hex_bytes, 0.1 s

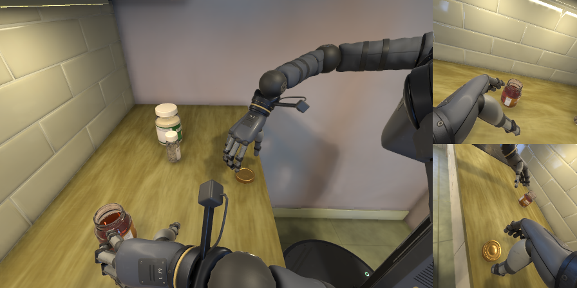R 90 380 467, 0 100 0, -71 0 -71, 81, tips 15 -1 124, 21 95 126, 4 95 125, -13 95 122, -27 94 108. L -128 348 216, -29 61 74, 95 12 28, 96, tips 15 10 124, 21 -104 125, 4 -104 125, -13 -105 122, -28 -103 103. Camera 450, 0 57 82, 100 -1 0

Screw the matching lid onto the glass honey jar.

80080080080080080027B8008008008008008008008008008008008008008008007EA7687D4862835756000800800800800800800800800800800800800800800800
